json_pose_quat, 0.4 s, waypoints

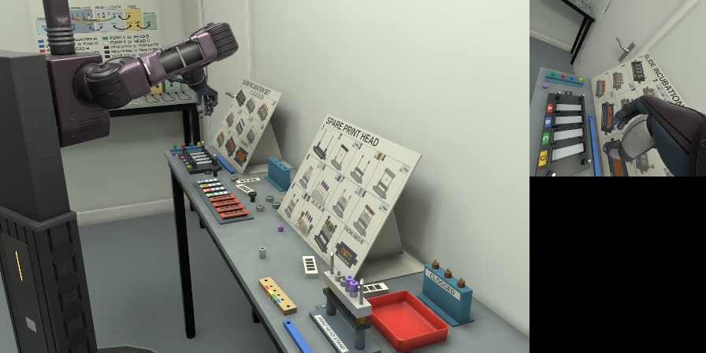R 538 -11 196, 0 -1 -100, 97 23 -1, 27, tips 12 19 104, 20 59 106, 6 59 105, -8 34 55, -18 32 50. Base. Camera -692 -1246 559, 74 59 -33, 62 -79 -3
{"arm": {"position": [0.538, -0.011, 0.196], "rotation": [0.002, 0.620, 0.785, -0.007], "gripper": 0.027, "thumb": [0.012, 0.019, 0.104], "index": [0.020, 0.059, 0.106], "middle": [0.006, 0.059, 0.105], "ring": [-0.008, 0.034, 0.055], "little": [-0.018, 0.032, 0.050]}, "base": [0.000, 0.000, 0.000]}

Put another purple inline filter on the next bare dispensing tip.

{"arm": {"rotation": [0.002, 0.620, 0.785, -0.006], "middle": [0.006, 0.060, 0.105], "ring": [-0.008, 0.034, 0.054], "little": [-0.018, 0.032, 0.049]}, "base": [0.004, 0.064, 0.151]}
